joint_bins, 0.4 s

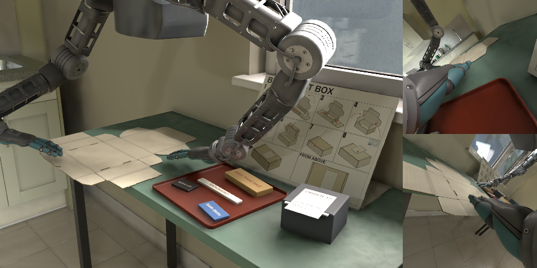R joints 16 28 -32 68 75 -106 -129, 332 -235 785, -22 16 -96, -78 57 27, 28, tips 56 104 75, 27 143 97, 4 151 105, -18 145 97. L joints -53 51 -49 107 17 15 -36, -78 111 777, 10 -28 -95, -29 91 -30, 30, tips 55 -104 75, 26 -145 95, 5 -153 102, -18 -146 97. Torso joints 482. Base. Camera 507 1123 1330, -48 -81 -33, -86 51 0

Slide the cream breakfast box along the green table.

141 113 120 89 120 137 108 75 128 128 128 128 128 128 128 128 128 128 128 128 129 128 128 127 128 128 128 80 128 128 128 128 128 128 128 128 128 128 128 128 128 128 128 128
